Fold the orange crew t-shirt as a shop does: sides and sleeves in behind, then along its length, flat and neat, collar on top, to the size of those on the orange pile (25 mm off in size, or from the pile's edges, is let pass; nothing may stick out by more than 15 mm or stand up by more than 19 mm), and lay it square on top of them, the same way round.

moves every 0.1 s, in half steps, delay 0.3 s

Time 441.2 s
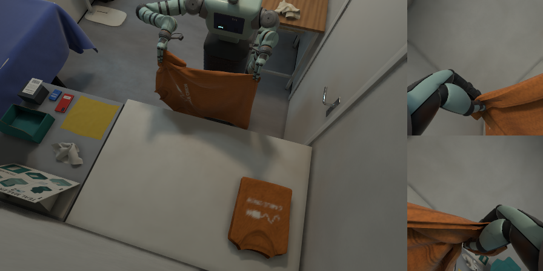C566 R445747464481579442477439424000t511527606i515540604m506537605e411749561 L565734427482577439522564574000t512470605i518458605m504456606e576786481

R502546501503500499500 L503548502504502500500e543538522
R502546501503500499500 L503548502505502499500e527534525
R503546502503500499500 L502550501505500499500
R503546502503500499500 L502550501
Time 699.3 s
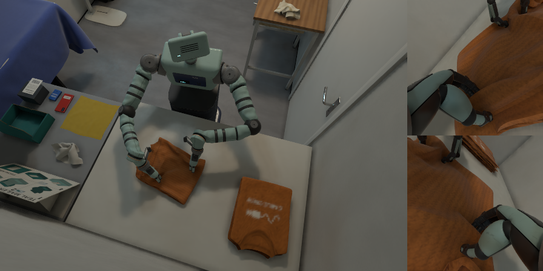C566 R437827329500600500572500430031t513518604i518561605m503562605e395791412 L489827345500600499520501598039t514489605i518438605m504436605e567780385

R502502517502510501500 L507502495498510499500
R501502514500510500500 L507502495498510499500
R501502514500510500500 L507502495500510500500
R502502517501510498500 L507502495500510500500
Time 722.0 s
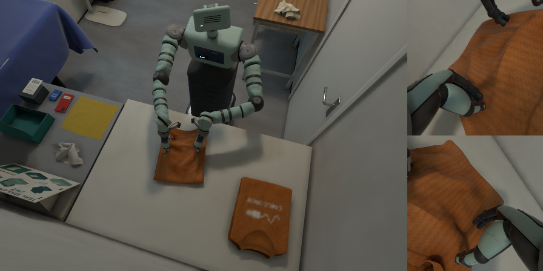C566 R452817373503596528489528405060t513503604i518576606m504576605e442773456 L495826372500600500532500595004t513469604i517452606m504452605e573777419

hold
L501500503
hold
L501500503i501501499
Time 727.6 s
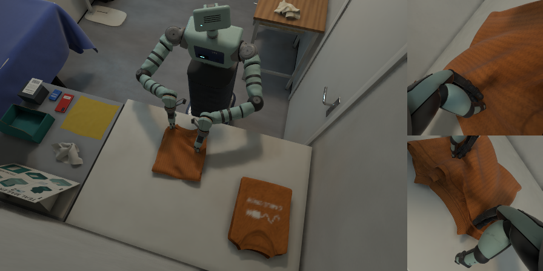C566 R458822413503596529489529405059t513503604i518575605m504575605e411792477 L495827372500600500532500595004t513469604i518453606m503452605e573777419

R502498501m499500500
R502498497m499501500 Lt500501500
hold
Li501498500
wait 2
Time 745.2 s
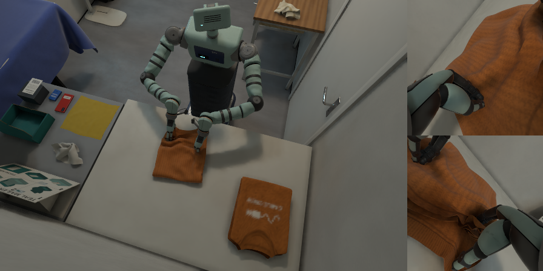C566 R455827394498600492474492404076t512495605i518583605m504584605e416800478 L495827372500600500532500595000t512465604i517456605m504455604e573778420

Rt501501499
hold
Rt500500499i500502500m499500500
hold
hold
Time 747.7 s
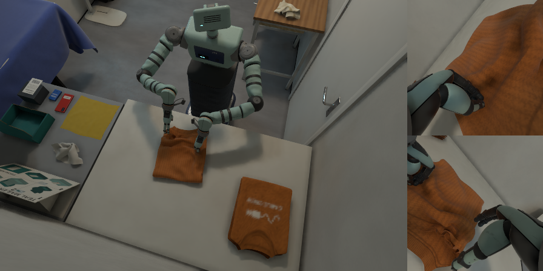C566 R453805397499600496478496403076t513495605i518584605m503583605e413789474 L495827372500600500532500595000t512465604i517456605m504455604e573778420

R501502498500498500500i500499500m500499500
R500504493503496499500t500504500i500495500m500495500
R499504490
R499502490500496500500i500496500m500495500
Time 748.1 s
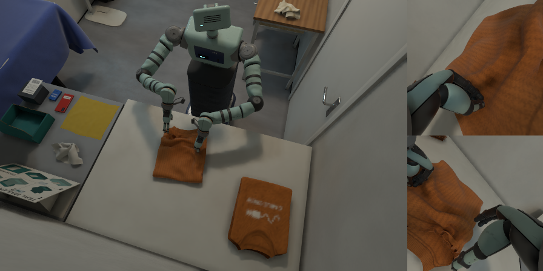C566 R453804397499600496478496403076t513495605i518584605m503583605e413788474 L495827372500600500532500595000t512465604i517456605m504455604e573778420

R498504492500496500500t499503500i500496500m500495500
R498504492501496498500t499503500i500496500m500495500
R499504490i500496500m500495500
R499504490502496501500t500503500i500496500m500495500
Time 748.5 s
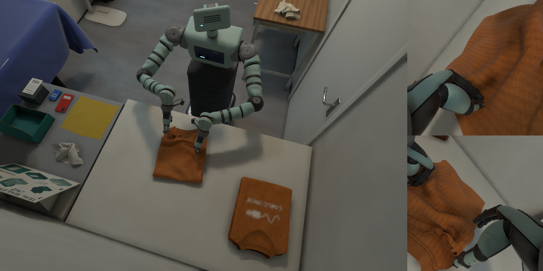C566 R453805395499600497480497402068t513499605i518579606m503579605e413789473 L495827372500600500532500595000t512465604i517456605m504455604e573778420

R501502491502496501500i500496500m500495500
R501502491501496498500t500502500i500496500m500495500
R498504492501496498500t500502500i500496500m500495500
R498504492502496501500i500496500m500495500
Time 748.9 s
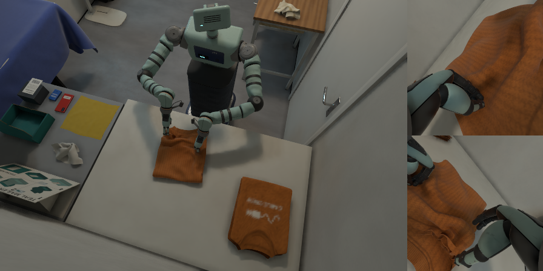C566 R452807393499600498484498401059t512502605i518574606m504572605e414789473 L495827372500600500532500595000t512465604i517456605m504455604e573778420

R499502490500496500500t500502500i500495500m500495500
R499504490500496500500t500502500i500495500m500495500
R500506496t500502500i500495500m500495500
R501508498t500502500i500495500m500495500
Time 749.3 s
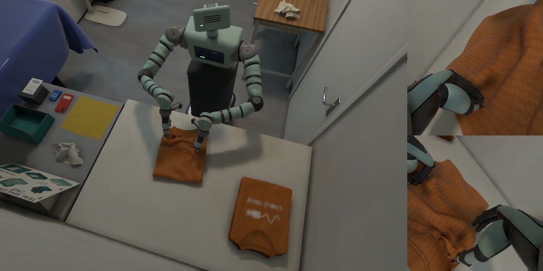C566 R452808390500600500487500401051t513504605i518569606m504567605e415789472 L495827372500600500532500595000t512465604i517456605m504455604e573778420

R500510500t500503500i500494500m500495500
R500510500i500494500m500495500
R500510500t500503500i500494500m500495500
R500512500t500503500i500494500m500495500
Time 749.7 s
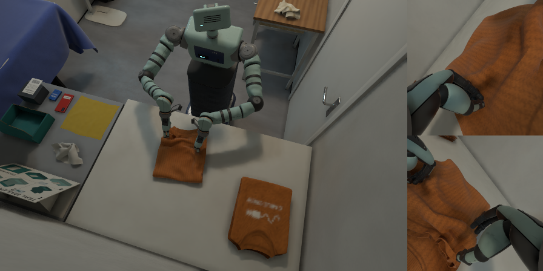C566 R452810389500600500489500401043t513506605i518563606m504560605e416789471 L495827372500600500532500595000t512465604i517456605m504455604e573778420

R501510498t500504500i500494500m500495500
R501510498t500506500i500494500m500495500
R500510500t500506500i500494500m500494500
R500510500t500507500i500495500
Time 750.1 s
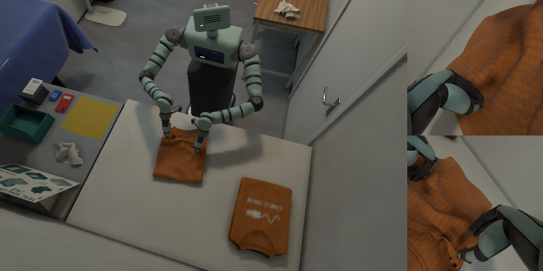C566 R452813388500600500489500401033t513509605i517556606m504554605e417791472 L495827372500600500532500595000t512465604i517456605m504455604e573778420

R500510500t500507500
R500510500t500508500
Rt500508500
R502500501t500508500
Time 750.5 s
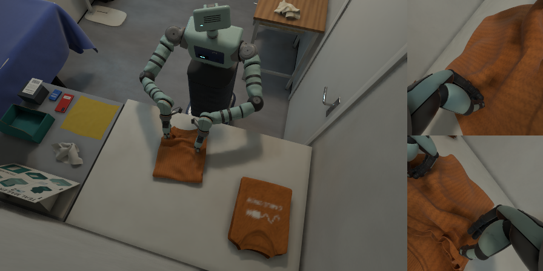C566 R452815388500600500489500401022t513515605i518550606m504549606e417792472 L495827372500600500532500595000t512465604i517456605m504455604e573778420

Rt500508500
Rt500504499i500499499
Rt500507498i500496499m500498499
R499504502t500503500i501500500m500500499
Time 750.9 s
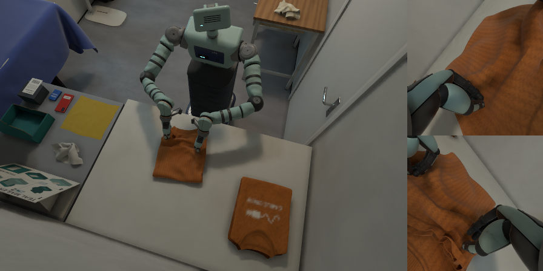C566 R452818387500600500489500401010t513525605i517547606m504547605e417793472 L495827372500600500532500595000t512465604i517456605m504455604e573778420

R500510500t500502500i500501500m500501500
R500514500
R500514500
R500514500
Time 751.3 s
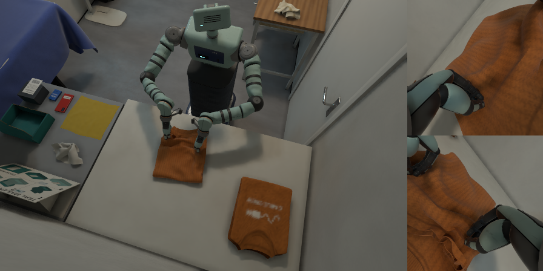C566 R452818387500600500489500401002t513531604i518545605m504546605e417793472 L495827372500600500532500595000t512465604i517456605m504455604e573778420

R498514499500502500500
R499510497
R499508497
R498508496
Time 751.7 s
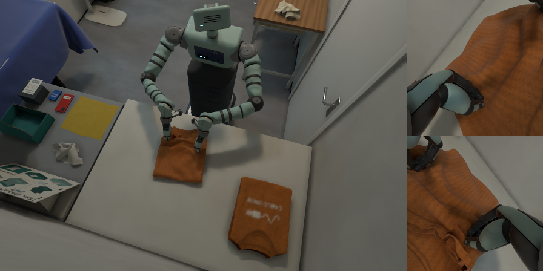C566 R452821387500600500489500401003t513532604i518547605m504548605e418795473 L495827372500600500532500595000t512465604i517456605m504455604e573778420

R498508496
hold
hold
hold
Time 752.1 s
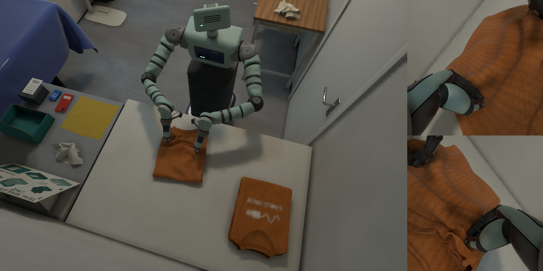C566 R451825386500600500488500401003t513532604i517547605m504548605e419796473 L495827372500600500532500595000t512465604i517456605m504455604e573778420

R499500502
Ri500501501
R502500501
R502500501
R501502503i501501500
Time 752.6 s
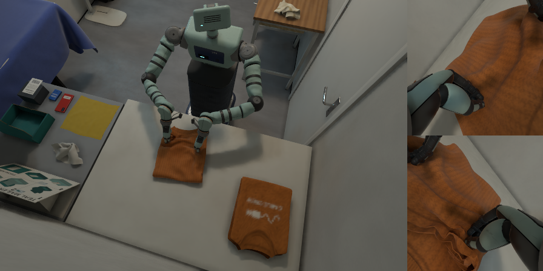C566 R451825386500600500488500401003t513532604i517547605m504548605e419796473 L495827372500600500532500595000t512465604i517456605m504455604e573778420

hold
Rm500499500
R500500500
hold
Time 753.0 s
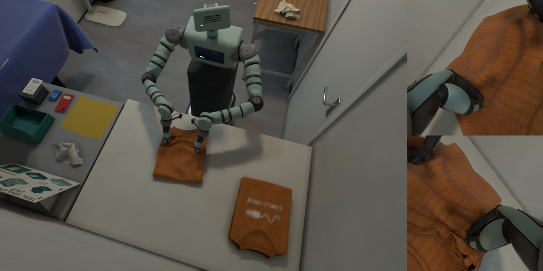C566 R451826386500600500488500401003t513532604i518547605m504548605e419796473 L495827372500600500532500595000t512465604i517456605m504455604e573778420

Ri500501501
R501500503
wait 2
Ri499502500m499501500
R501502505 L500502504
R501502510500502500500 L499502506500502500500
R502500513500504500500 L500502507500504500500
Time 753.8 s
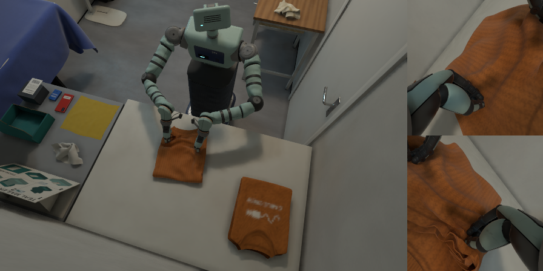C566 R451826386500600500488500401002t513532604i518547606m504547605e419797473 L495827372500600500532500595000t512465604i517456605m504455604e573778420

R501500514501504498500 L500502507500504500500
R501502514501504498500t500499501 L500502507500504500500
R499502513500504500500i501500500m501500500 L500502507500506500500
R501502514502504501500 L500504507500506500500
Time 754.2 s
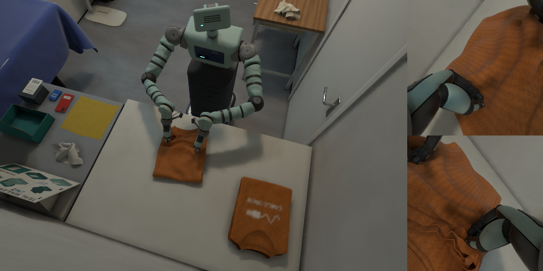C566 R452826387500600500486500401003t513532604i517548606m503548605e418797474 L495827373500600500533500594000t512465604i517456605m504455604e574778420

R502502513502506501500m501499500 L500502507500504500500
R502502513500506500500t500498500i500499500 L499502506500504500500
R502500513500504500500 L498502508500504500500
R501500514500504500500 L499502509502504501500
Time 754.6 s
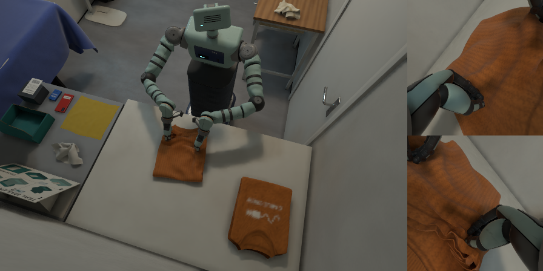C566 R452826390500600500483500401003t513532605i518548605m504548605e417798475 L495827374500600499537501593000t513465604i517455605m504455604e575778420

R501502514500504500500 L500502507502506501500
R502502513503504499500t500498500 L500502507501506498500
R502502513503504499500 L500502507501504498500
R501502514500504500500 L498502508500504500500
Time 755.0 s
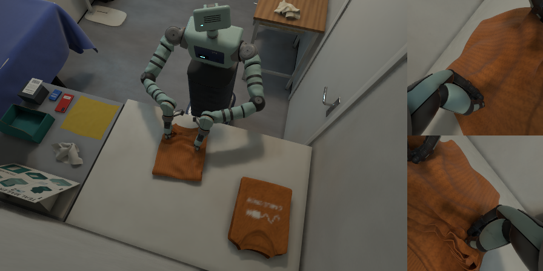C566 R452826392500600499480499402003t513532604i518547606m504547605e417799476 L495827375500600499539501592000t513465604i517455605m504455604e576778420

R501502514500504500500 L498502508500504500500
R501502514500506500500 L500504507500504500500
R501502514m499500501 L500504507500504500500
R502502513502504501500 L500502507500506500500
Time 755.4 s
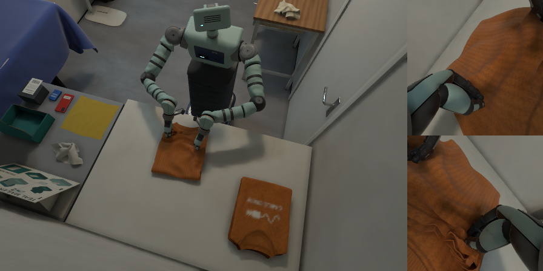C566 R452826395500600500476500403003t513531604i518547605m504547605e416800477 L495827376500600499543501590000t513465604i517455605m504455604e576778420

R502502513502506501500t500498501m499500500 L500504507
R501502514 L500504507503504499500
R501504514501504498500 L500504507503506499500
R501502514501504498500t500499501m500501500 L500504507
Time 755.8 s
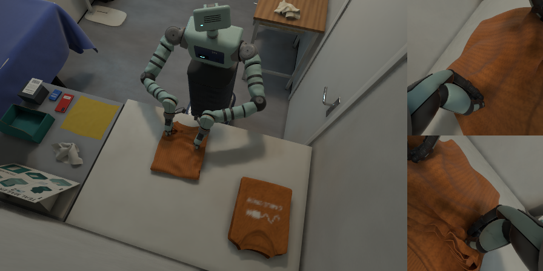C566 R453826397500600500473500404003t513531604i518547605m503547606e416801478 L495827377500600499546501589000t513465604i517455605m504455604e577778420

R500502512500504500500 L500504507500504500500
R499504509
Rm501501500
Rt500498500
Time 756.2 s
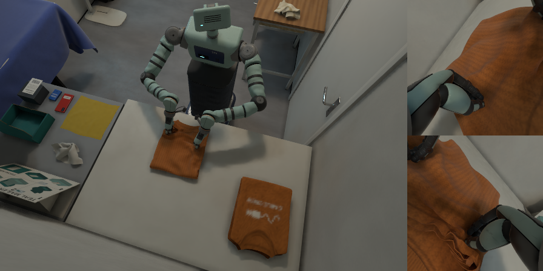C566 R453826400500600500470500405003t513531605i518547605m503547605e415802479 L495827378500600500548500588000t513465604i517455605m504455604e578778420

hold
Ri499500499
hold
B499500500
Rt500497500m500500501 B491500500
Ri500500501 B477500500
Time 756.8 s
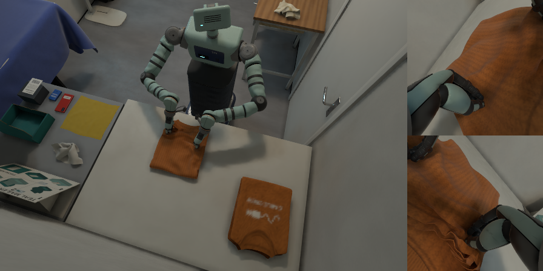C566 R453827400500600499469499405003t513532604i517547605m504548605e415802480 L495827378500600499549501587000t513465604i517455605m504455604e578778420

Rt500499500i501502500 B463500499
Rt500505499i500499500m500499500 B452500499
Rt501511497i500495498m500497498 B447500500
R501502503t502515495i500492497m500496498 B449500500
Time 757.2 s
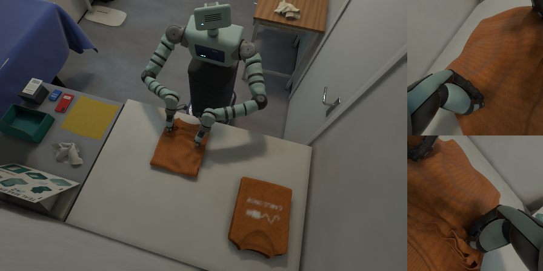C566 R454827403500600500469500405002t513532604i517547605m504547605e416802484 L496827381500600500549500587000t513464604i517455605m504455604e580778425

Rt501511496 B457500499
Rt501506497i500495498 B468500499
Rt501502499i499497499m500499500 B484500500
Rt501499500i499499499m500500501
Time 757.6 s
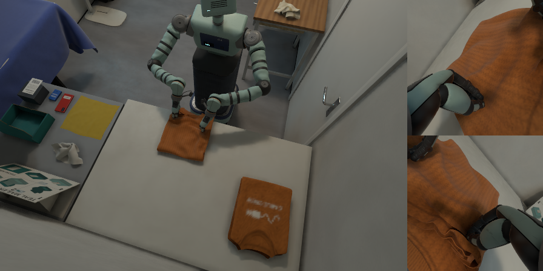C566 R461826427500600499469499405000t513539602i517545604m504545604e423803505 L503827404500600499549501587000t513465604i517455605m504455604e586778445

R499504495t501499501i500499500
Rm500501500 Lt500501500
Rt501500501i500501501
hold
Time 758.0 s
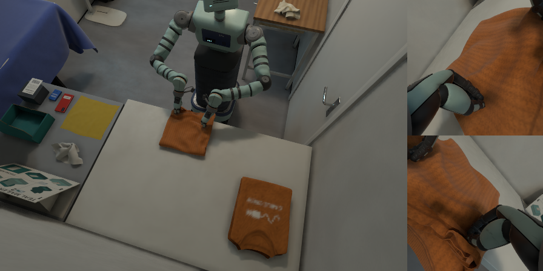C566 R464827434500600499469500405000t512538602i518546604m504545604e426802513 L505827412499600499550501587000t513466604i517456605m504455604e588779453

Rt500499501m500501501
hold
Rt500498501
hold
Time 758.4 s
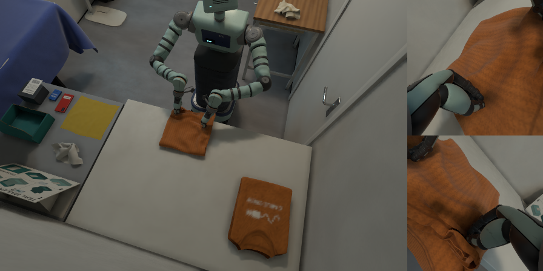C566 R463827434500600499469500405000t512537604i518546604m504545604e426802513 L505827411500600500550501587000t513466604i517456605m504455604e588778453

R500498500 L500498500
hold
hold
R501498503i500501501 L501500503
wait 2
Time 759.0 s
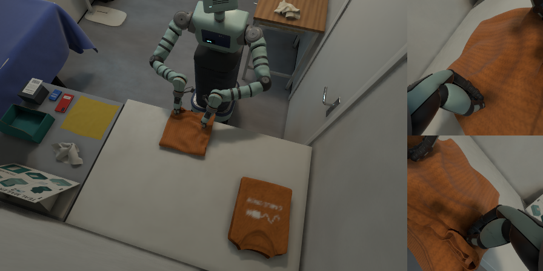C566 R463827434500600500469500405000t512536604i517545604m504545605e426802513 L505827411500600500550500587000t513466604i517456605m504455604e588778453

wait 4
R499494502503500499500
R500486500505500499500
R500482500505500499500m500500501
R501482503505500499500
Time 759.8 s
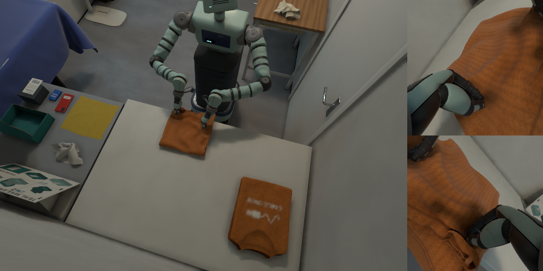C566 R463826434500600500469500405000t512536604i517545605m504545605e426802513 L505827411500600500550500587000t513466604i517456605m504455604e588778453

R502488508505502499500t501500500m500499500
R505494512505502499500i500499500
R505498515505500499500
R504498516
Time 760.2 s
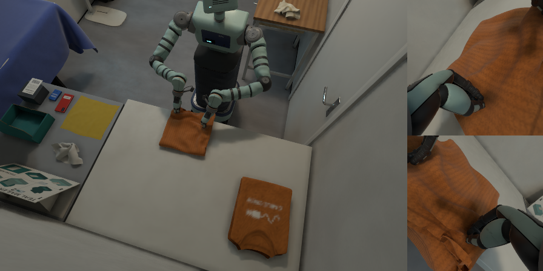C566 R463823434502600504469505405000t512536604i518546605m504545606e426800511 L505827411500600500550500587000t513466604i517456605m504455604e589778453

R504496516503500499500t500501500
R505498515505500499500
R505498515
R505500515
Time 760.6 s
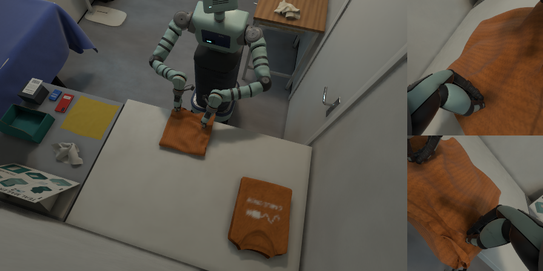C566 R464823437503600507469508405000t513535605i518546605m504545605e426800511 L505827411500600500550500587000t513466604i517456605m504455604e589778453

R505500515t500497500i500501500m500501500
R504500516t500496500m500502500
R504500516
R505500515
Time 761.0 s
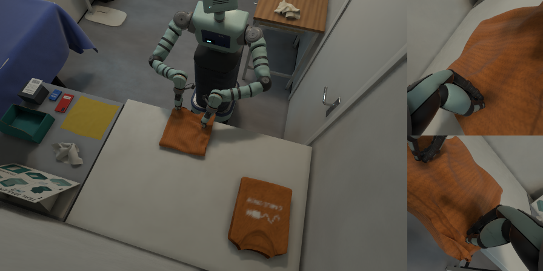C566 R465824440503600509469510406000t512536605i518546605m504545605e425800512 L505827411500600500550500587000t513466604i517456605m504455604e589778453

R505498515
R504498514
R505498515497500501500
R504496516495500501500
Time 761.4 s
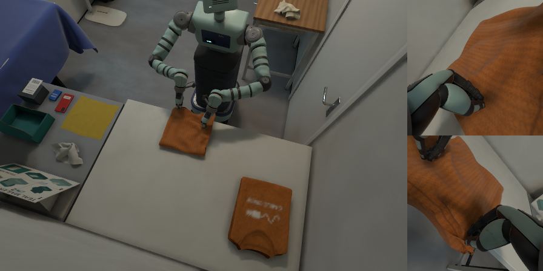C566 R466824443503600509469510406002t512532605i518547605m504547605e424801513 L505827411500600500550500587000t513466604i517456605m504455604e589778453

R504494516495500501500
R505494515495500501500
R505494515494500503500
R504494516494500503500
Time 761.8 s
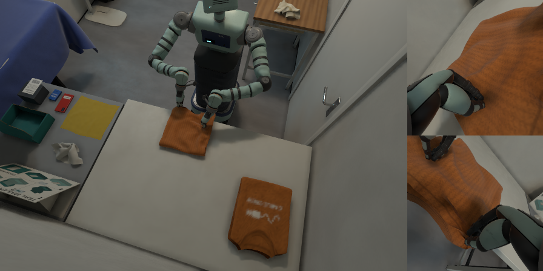C566 R467824446503600507469508405002t512532605i518547605m504547605e423802515 L505827411500600500550500587000t513466604i517456605m504455604e589778453

R506496517495500501500
R505496515495500501500
hold
R502496504
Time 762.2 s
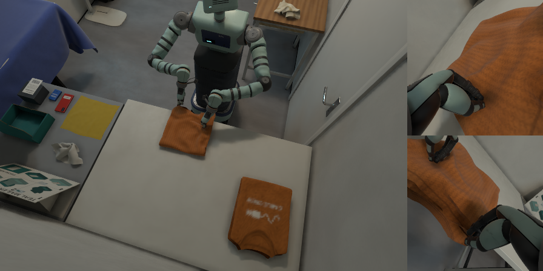C566 R468823449501600502469502405002t512532605i518547605m504547605e422803517 L505827411500600500550500587000t513466604i517456605m504455604e589778453

R501496503
hold
Rt500498500i500502500m500503500
R504494509491500504500t500492500i500508500m500508500
R506490517481500505500t500487500i500513500m500513500
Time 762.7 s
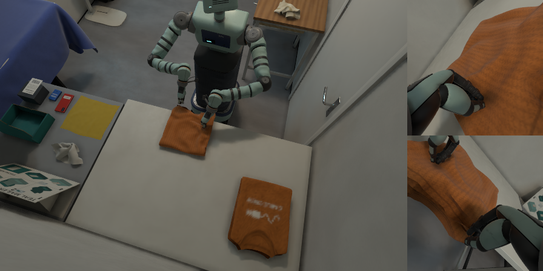C566 R469823450500600500469500405002t512532605i518547605m504547605e422804518 L505827411500600500550500587000t513466604i517456605m504455604e589778453

R504490521478500506500t500483500i500517500m500517500
R504490521477500508500t500481500i500518500m500518500
R507490520477500508500t500481500i500519500m500518500
R507490520480500507500t500483500i500516500m500516500
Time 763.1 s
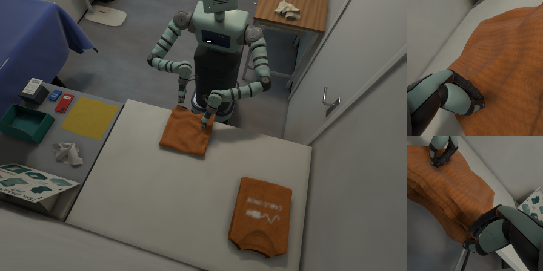C566 R469822452497600491469490405020t512523605i518556605m504556605e421805520 L505827411500600500550500587000t513466604i517456605m504455604e589778453

R504492521480500507500
R505490519477500508500
R507492520477500508500
R505492519477500508500
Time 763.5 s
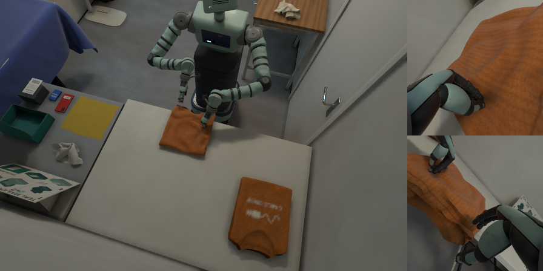C566 R470820456492596474470473409063t512502605i518578606m504577605e420808524 L505827411500600500550500587000t513466604i517456605m504455604e589778453

R504498516480500507500
R504504516480500507500e490500513
R505508515477500508500e490500513
R505508515477500508500e493502512
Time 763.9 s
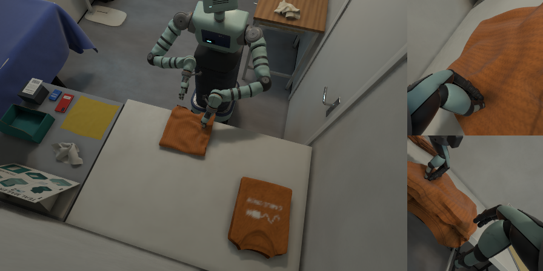C566 R471819460486590458472456415070t512498605i518580606m504581605e419811528 L505827411500600500550500587000t513466604i517456605m504455604e588778453

R505508515477500508500e496502511
R505506515477500508500e496504511
R504506514477500508500e497504510
R504508514478500506500e498504508
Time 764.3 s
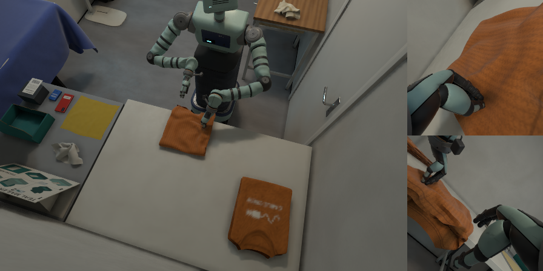C566 R472820462481580443475440424070t512498605i518580606m504581605e417812531 L505827411500600500550500587000t513466604i517456605m504455604e588778453

R505508512478500506500e500506507
R505508512477500508500e503506506
R505510515477500508500e503506506
R505510515477500508500e504506505
